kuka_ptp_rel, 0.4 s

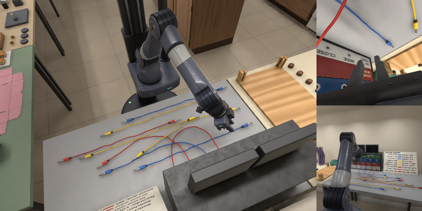R joints -9 39 69 34 53 -68, 635 188 124, 29 50 -82, -87 50 0, 27. Torso joints 387. Base. Camera 927 -212 886, -56 16 -82, 36 93 -6

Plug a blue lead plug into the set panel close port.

PTP_REL {A1 -6.43, A2 7.12, A3 -6.53, A4 2.25, A5 5.19, A6 -9.93}
